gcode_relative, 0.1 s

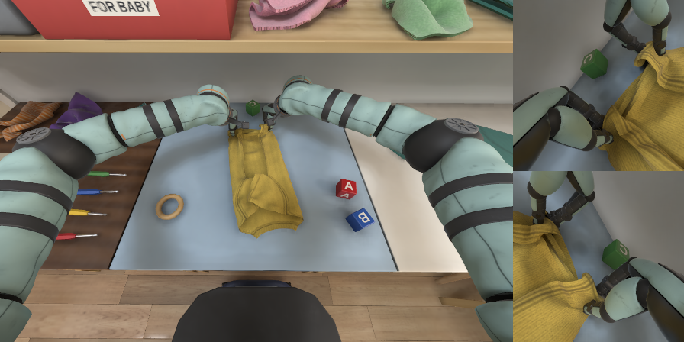R 694 -43 14, 0 1 -100, 87 48 0, 0, tips 13 31 105, 18 43 106, 5 43 106. L 671 80 16, 1 0 -100, -99 12 -1, 0, tips 12 -31 105, 18 -42 105, 3 -41 106. Base. Head 0 40. Camera 229 0 449, 54 0 -84, 0 -100 0

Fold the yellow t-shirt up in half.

T1 G91 G1 X0.1 Y0.2 Z1.4 A0.0 B-0.2 C0.0 S0.0
T2 G91 G1 X0.0 Y-0.3 Z1.5 A0.0 B-0.2 C0.2 S0.0
